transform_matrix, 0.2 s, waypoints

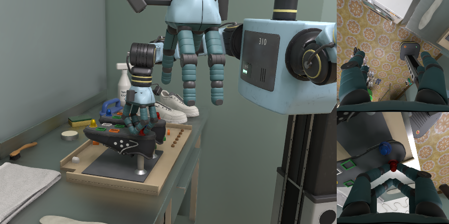R 429 -94 1072, 6 6 -100, -63 77 1, 10, tips 18 -12 130, 19 14 131, -19 4 127, -19 -5 128. L 430 388 1312, 0 0 -100, 0 -100 0, 112, tips 19 66 131, 19 -66 131, -19 -66 131, -19 66 131. Base. Camera 574 853 1413, -23 -93 -28, -97 23 3
right matrix: -0.771 -0.633 0.062 0.429 -0.630 0.774 0.060 -0.094 -0.086 0.007 -0.996 1.072; gripper: 0.010; thumb: 0.018 -0.012 0.130; index: 0.019 0.014 0.131; middle: -0.019 0.004 0.127; ring: -0.019 -0.005 0.128
left matrix: 1.000 0.001 -0.001 0.430 0.001 -1.000 -0.001 0.388 -0.001 0.001 -1.000 1.312; gripper: 0.112; thumb: 0.019 0.066 0.131; index: 0.019 -0.066 0.131; middle: -0.019 -0.066 0.131; ring: -0.019 0.066 0.131
base: 0.000 0.000 0.000

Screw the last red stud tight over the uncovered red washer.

right matrix: -0.909 -0.409 0.077 0.433 -0.407 0.913 0.037 -0.098 -0.086 0.002 -0.996 1.073; gripper: 0.000; thumb: 0.018 0.014 0.114; index: 0.019 -0.027 0.101; middle: -0.019 -0.027 0.102; ring: -0.019 0.027 0.103
left matrix: 1.000 0.001 -0.001 0.430 0.001 -1.000 0.000 0.388 -0.001 0.000 -1.000 1.312
